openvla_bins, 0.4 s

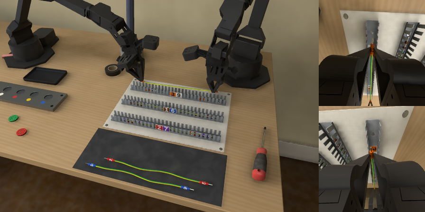R -63 -100 888, 35 77 53, 27 -63 73, 5. L 181 -56 834, -2 74 67, -31 63 -71, 5. Camera 566, -2 -75 -66

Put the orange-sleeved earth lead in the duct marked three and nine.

128 132 132 130 127 130 5 128 131 131 128 126 126 4
